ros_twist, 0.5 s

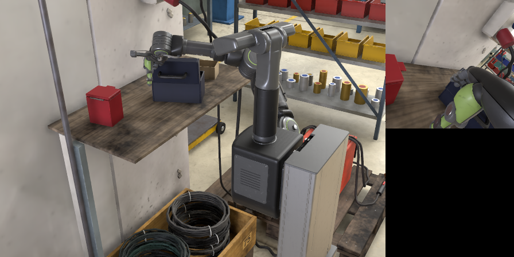R 603 -161 179, 25 0 -97, 67 -72 17, 83, tips 16 -2 113, 25 100 110, 7 102 115, -11 102 110, -29 98 91. Camera -432 984 823, 52 -70 -50, -81 -58 -3

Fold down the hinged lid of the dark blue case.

twist: {linear: {x: -0.002, y: 0.000, z: 0.001}, angular: {x: 0.00, y: 0.00, z: 0.00}}
gripper: {position: 0.083}
thumb: {thumb_x: 0.000, thumb_y: 0.000, thumb_z: 0.000}
index: {index_x: 0.000, index_y: 0.000, index_z: 0.000}
middle: {middle_x: 0.000, middle_y: 0.000, middle_z: 0.000}
ring: {ring_x: 0.000, ring_y: 0.000, ring_z: 0.000}
little: {little_x: 0.000, little_y: 0.000, little_z: 0.000}
